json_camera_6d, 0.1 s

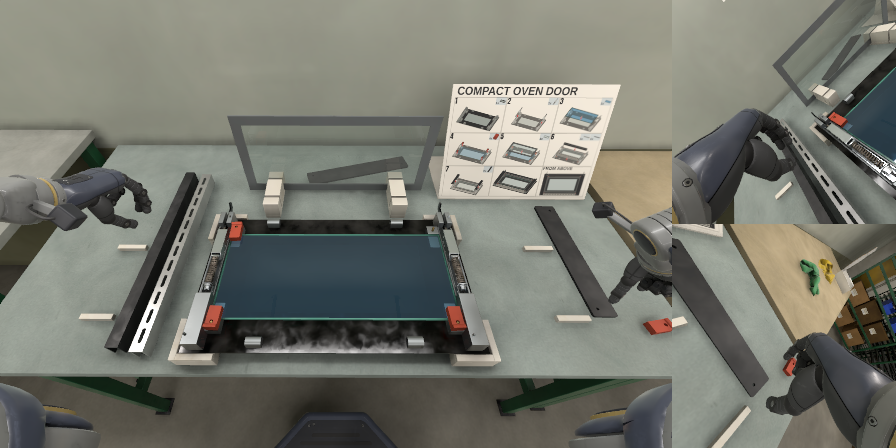R 589 135 600, 2 77 64, 94 -23 24, 44, tips 15 6 124, 15 87 126, 6 44 75, -10 40 66, -22 39 60. L -371 -17 557, 5 48 88, -25 85 -45, 17, tips 15 -31 125, 23 -63 125, 6 -63 126, -10 -40 66, -21 -40 59. Base. Head 0 51. Camera 1454, 0 -62 -78
{"right": {"position": [0.589, 0.135, 0.600], "rotation": [-0.337, -0.597, 0.728, 0.941, -0.233, 0.245], "gripper": 0.044, "thumb": [0.015, 0.006, 0.124], "index": [0.015, 0.087, 0.126], "middle": [0.006, 0.044, 0.075], "ring": [-0.010, 0.040, 0.066], "little": [-0.022, 0.039, 0.060]}, "left": {"position": [-0.371, -0.017, 0.557], "rotation": [0.967, 0.197, -0.163, -0.251, 0.855, -0.454], "gripper": 0.017, "thumb": [0.015, -0.031, 0.125], "index": [0.023, -0.063, 0.125], "middle": [0.006, -0.063, 0.126], "ring": [-0.010, -0.040, 0.066], "little": [-0.021, -0.040, 0.059]}, "base": [0.000, 0.000, 0.000], "head": [-0.001, 0.895]}

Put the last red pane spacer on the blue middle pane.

{"right": {"position": [0.638, 0.157, 0.590], "rotation": [-0.240, -0.592, 0.769, 0.970, -0.176, 0.167], "gripper": 0.044, "thumb": [0.015, 0.006, 0.124], "index": [0.015, 0.087, 0.126], "middle": [0.006, 0.044, 0.075], "ring": [-0.010, 0.040, 0.066], "little": [-0.022, 0.039, 0.060]}, "left": {"position": [-0.371, -0.017, 0.557], "rotation": [0.967, 0.197, -0.163, -0.251, 0.855, -0.454], "gripper": 0.017, "thumb": [0.015, -0.030, 0.125], "index": [0.023, -0.063, 0.125], "middle": [0.006, -0.063, 0.126], "ring": [-0.010, -0.040, 0.065], "little": [-0.021, -0.040, 0.059]}, "base": [0.000, 0.000, 0.000], "head": [0.000, 0.895]}
